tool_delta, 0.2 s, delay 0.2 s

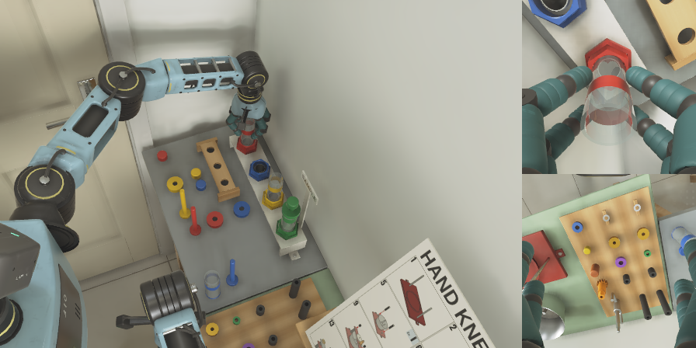R -98 1026 270, 0 100 0, -8 0 100, 112, tips 19 -66 131, 19 66 131, -19 66 131, -19 -66 131. L 26 1180 854, 0 100 0, -98 0 22, 24, tips 19 20 131, 19 -20 131, -19 -21 131, -19 21 131. Base. Camera 1308, 4 85 52, 100 -5 0

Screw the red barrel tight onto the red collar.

R500500500i500500500m500500500 L500500500500500464500i500500500m500500500r500499500 B500500500
